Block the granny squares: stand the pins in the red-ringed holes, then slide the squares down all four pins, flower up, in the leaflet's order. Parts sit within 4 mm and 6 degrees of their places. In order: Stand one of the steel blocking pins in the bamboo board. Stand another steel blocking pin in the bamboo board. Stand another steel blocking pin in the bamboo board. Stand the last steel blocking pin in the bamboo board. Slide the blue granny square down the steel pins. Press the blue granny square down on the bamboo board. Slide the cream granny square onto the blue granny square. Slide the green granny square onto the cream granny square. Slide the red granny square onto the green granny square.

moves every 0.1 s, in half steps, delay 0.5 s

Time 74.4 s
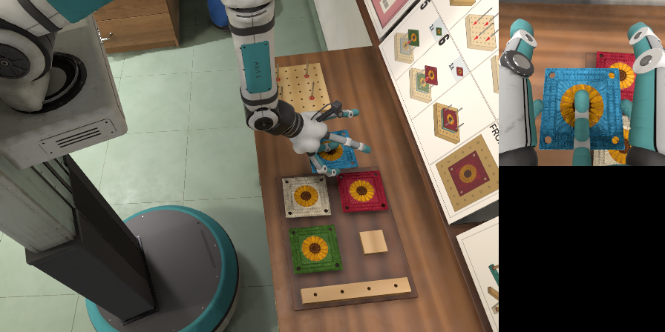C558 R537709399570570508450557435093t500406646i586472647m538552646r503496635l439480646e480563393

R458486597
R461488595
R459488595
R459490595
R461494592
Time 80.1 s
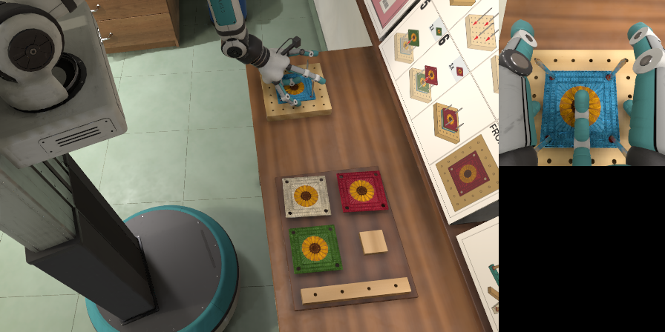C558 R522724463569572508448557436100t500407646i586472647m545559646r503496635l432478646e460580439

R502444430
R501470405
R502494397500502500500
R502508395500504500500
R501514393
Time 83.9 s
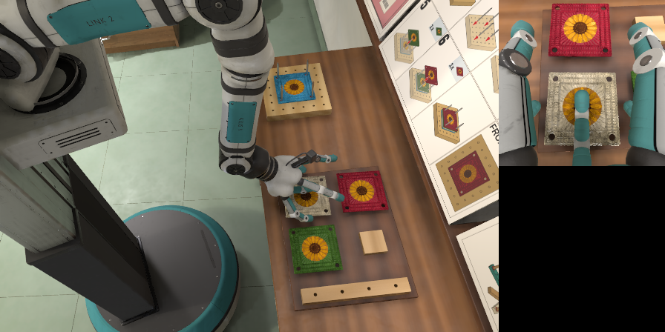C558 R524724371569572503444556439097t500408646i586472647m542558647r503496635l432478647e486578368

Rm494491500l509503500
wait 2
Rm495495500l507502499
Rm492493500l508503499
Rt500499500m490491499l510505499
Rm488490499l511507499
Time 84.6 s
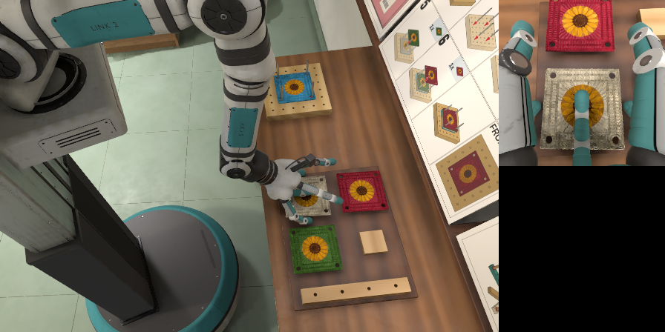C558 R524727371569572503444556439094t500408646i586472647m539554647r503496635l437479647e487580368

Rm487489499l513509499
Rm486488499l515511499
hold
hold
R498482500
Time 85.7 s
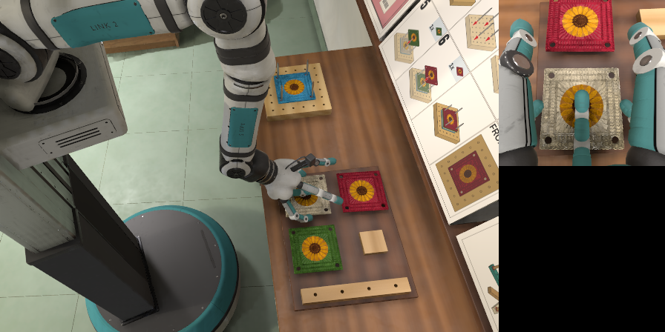C558 R524725371569572503444556439093t500406646i586472647m538551646r503496635l438480646e486576369

R483474607
R483478607
R483480609500498500500
R485480609500496500500
R483480607
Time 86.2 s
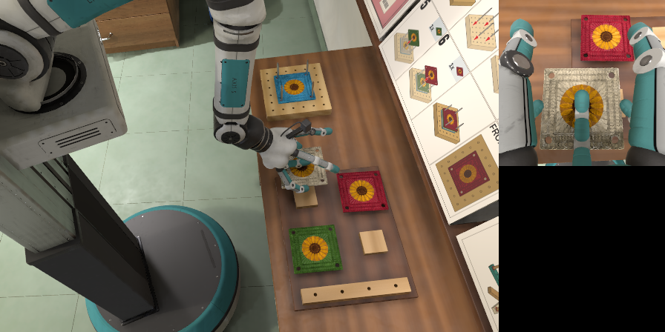C558 R521713391569572503445556438093t500406646i586472647m538551646r503496635l438480646e481565392

R483480607
R483478607502498500500
R483480607
R484484605500498500500
R486490603500496500500
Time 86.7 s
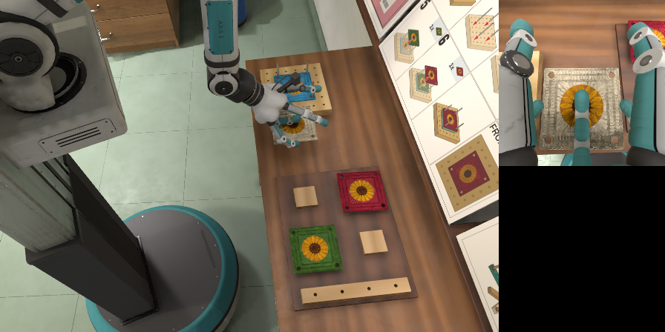C558 R516707420569572505446556437093t500406646i586472647m538551646r503496635l438480646e469560417

R485496593
R489506565
R493512537
R498510514
hold
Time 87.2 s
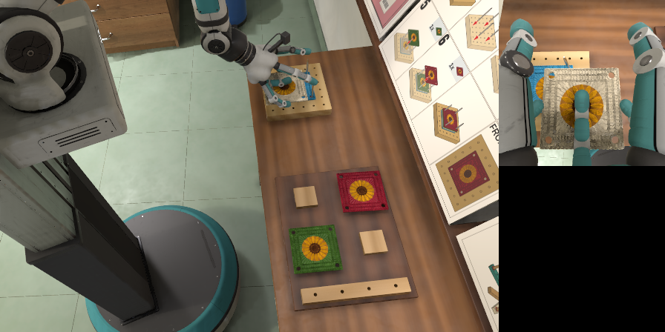C558 R512703449569572506447556436093t500406646i586472647m538551646r503496635l438480646e455558433

hold
hold
hold
R498498498
R499498496
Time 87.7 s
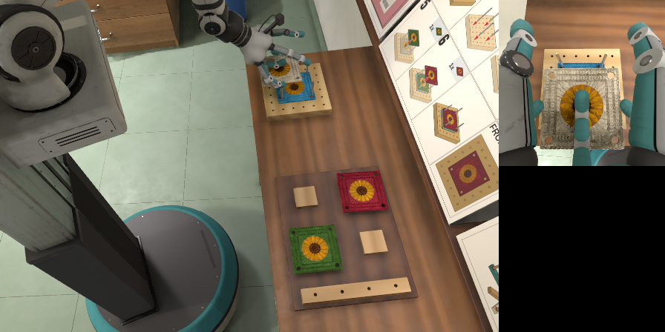C558 R510705462569573506447556436093t500406646i586472647m538551646r503496635l438480646e451561438

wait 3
R514498498
R532500500500500502500
R546502500
R546504500501500504500
R534508501
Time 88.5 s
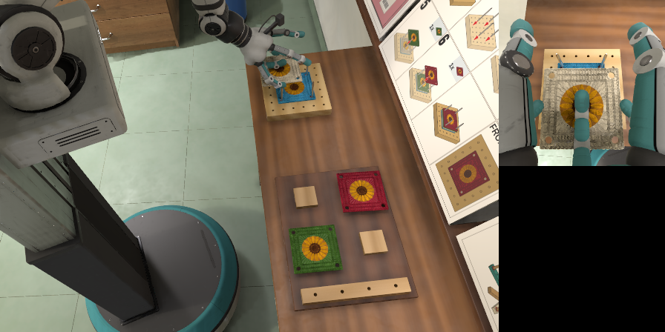C558 R510705462569573507447556436093t500406646i586472647m538551646r503496635l438480646e451561438

R520512499
R508518499
R502520498
R498520498
R498520498
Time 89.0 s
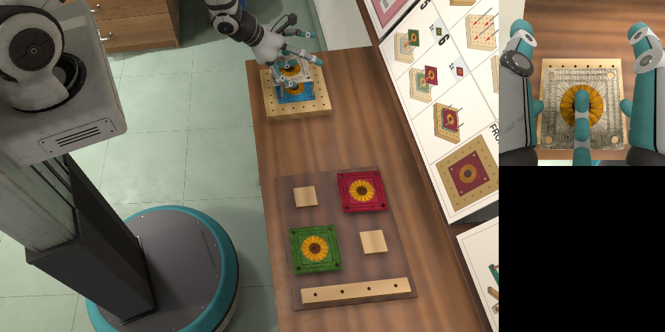C558 R520706463567574507446555436093t500406646i586472647m538551646r503496635l438480646e457563435

R498530498
R498540498
R499542496
R499538496
R498528498
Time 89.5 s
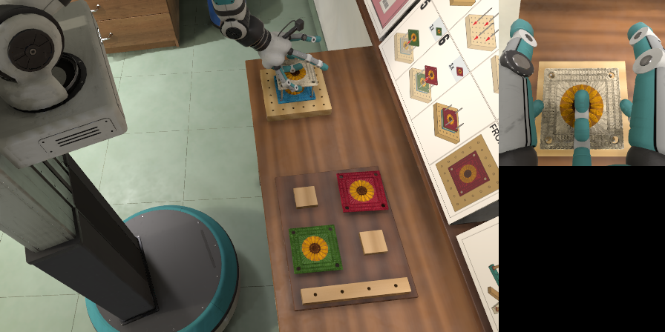C558 R522712463567574507446555436093t500406646i586472647m538551646r503496635l438480646e458569436

R498520498
hold
hold
R498498498
hold
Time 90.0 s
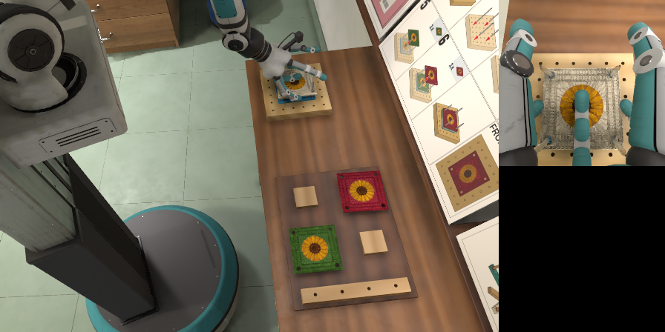C558 R522722463567574507446555436093t500406646i586472647m538551646r503496635l438480646e460578438

Rm504506500l493498500
Rm507509500l489496500
Rm508511499l487496499
Rm505506499l493497499
Rm499500500l501500500
Rm497496501l505501501
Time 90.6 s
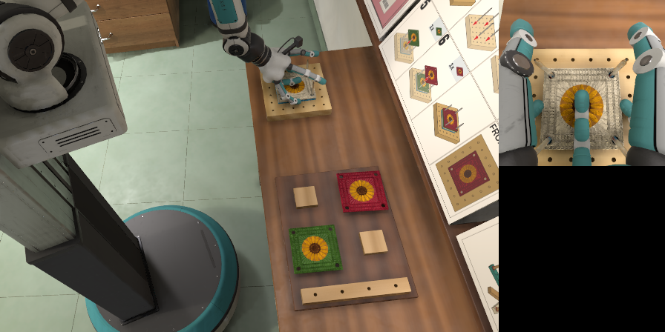C558 R522724463567574507446555436093t500406646i586472647m538552646r503496635l438480646e461579439

Rt500501500l505502501
Rm498497500
Rm499499500
Rl501500500
Rm500501500
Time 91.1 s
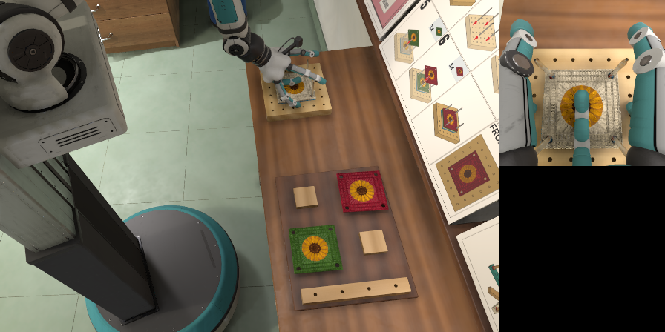C558 R522724463567574507446555436100t500407646i586472647m544560646r503496635l428477646e461579439

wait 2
R500480498t500499500
R501460496
R500438486
R498428467500502500500
R501438437t500501500
R502460411
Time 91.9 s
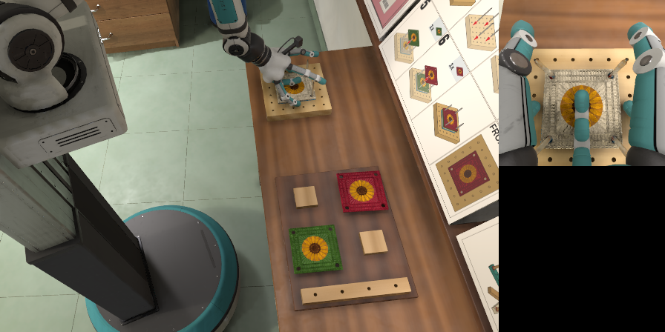C558 R522723463567574507446555436097t500407646i586472647m542558647r503496635l432478647e461578438

R504482398
R505494394500500498500
R503502393
R501506393
R503508393t500499500
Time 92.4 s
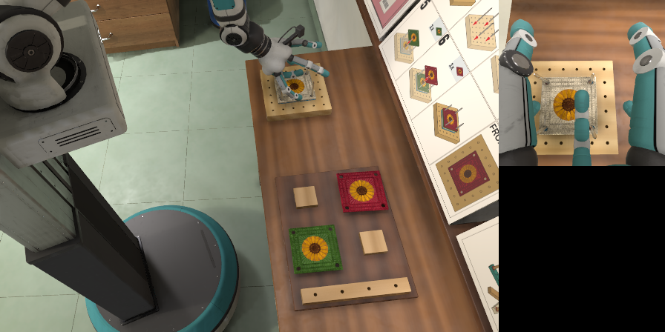C558 R522708451567574507445555436097t500407646i586472647m542558647r503496635l432478647e461563430

R503510393
R501510393500502498500
R500508395
R502508395t500501500
R505508394498500498500
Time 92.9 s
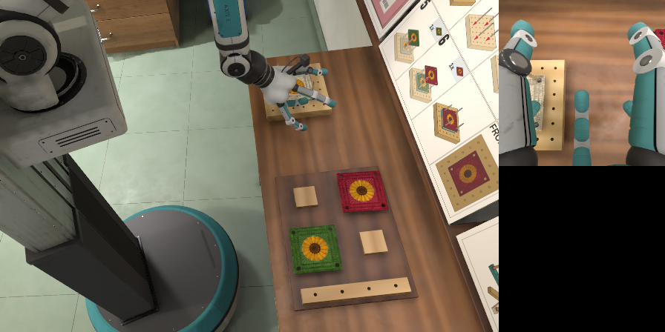C558 R523709423567574507446555436097t500407646i586472647m542558647r503496635l432478647e472561414

R503510393
R501510393
R501508393
R502508395
R502508395500502498500
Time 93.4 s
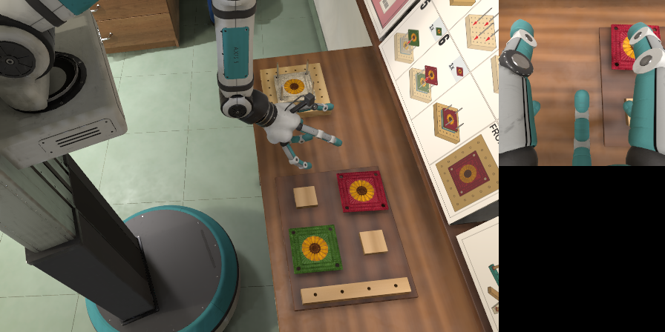C558 R524712396568573506446556437097t500407646i586472647m542558647r503496635l432478647e481564392

R502508395t500499500
R502508395
R502508397
R502508401
R500508411t500501500
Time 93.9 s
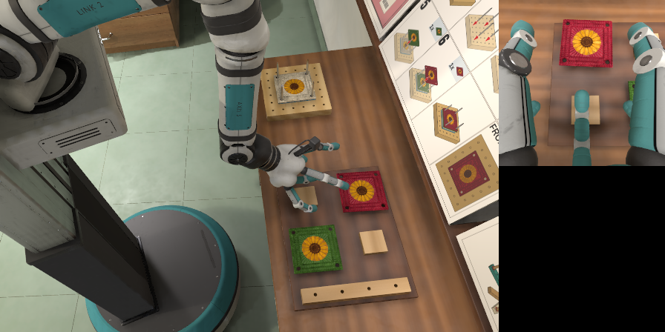C558 R525714368569572506447556437097t500408646i586472647m542558647r503496635l432478647e482567364

R499506435
R500502460
R499498480
hold
hold
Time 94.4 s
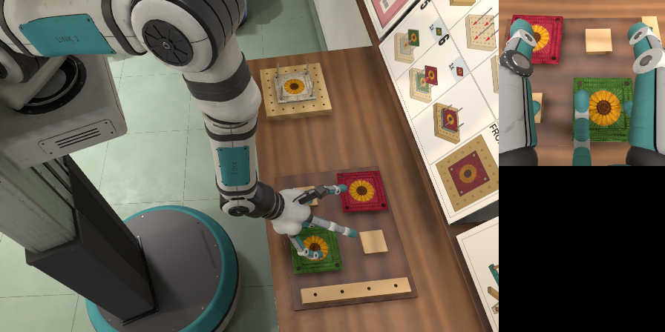C558 R526717341569572506447556437097t500407646i586472647m542558647r503496635l432478647e477570341

hold
hold
R498498502
R497498504
hold
hold
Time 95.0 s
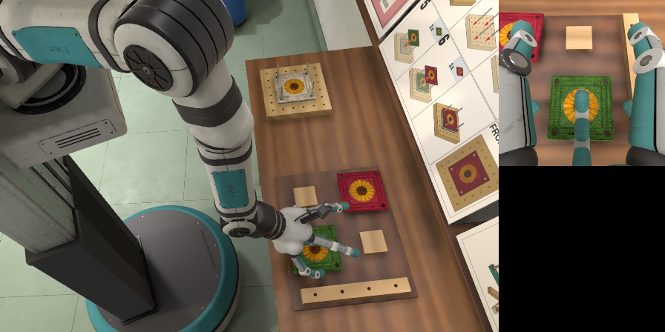C558 R526718336569572506446556437097t500407646i586472647m542558647r503496635l432478647e475571336

hold
R498512502
R498526502
R496532501
R498528500500502498500
R496526499
R498522500
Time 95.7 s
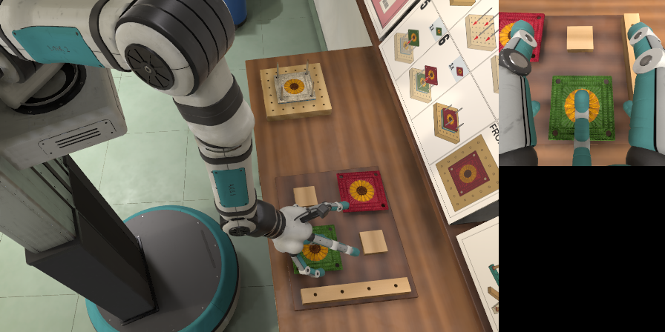C558 R526718336569572506446556437097t500407646i586472647m542558647r503496635l432478647e475572337

R498512502
hold
hold
hold
R498498500m494492500l510503500
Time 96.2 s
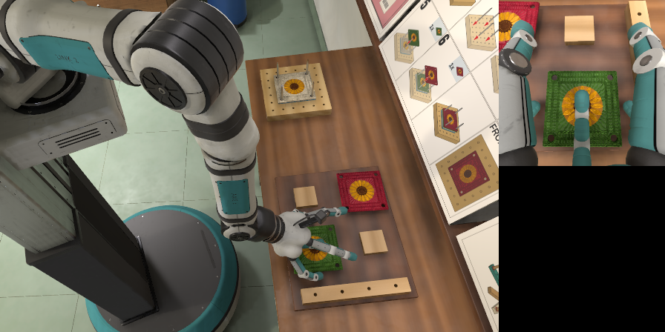C558 R526726336569572505446557438097t500407646i586472647m542558647r503496635l432478647e477580336

hold
hold
Rm496494500l506503500
Rm493492500l510504500
Rt500499500m491489499l513506499
Rm489488499l514507499
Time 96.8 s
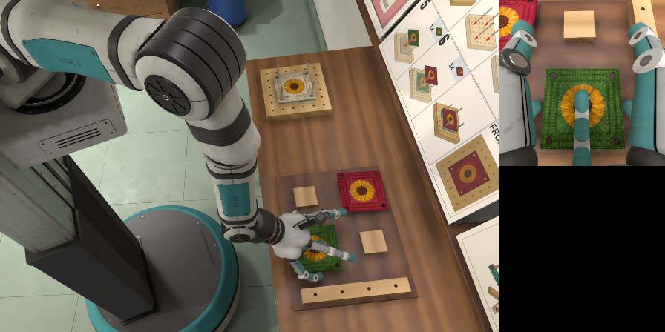C558 R526727336570572505446557437093t500407646i586472647m539553647r503496635l438479647e477581336

Rm487488499l515509499
Rm485489499l515511499
hold
hold
R498480502
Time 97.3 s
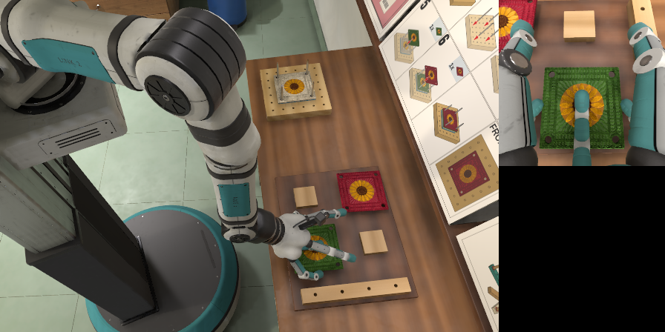C558 R526727336570572505446557437093t500406646i586472647m539551646r503496635l439479646e477581336

R497462508
R494450531
R490448561
R488454587
R486466601500498500500
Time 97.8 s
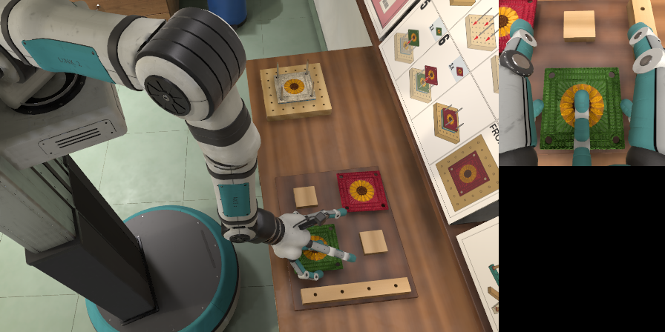C558 R526726336570572505446557437093t500406646i586472647m538551646r503496635l439480646e477579336

R485474607
R485480609
R485484611
R485484609
R485484609500498500500
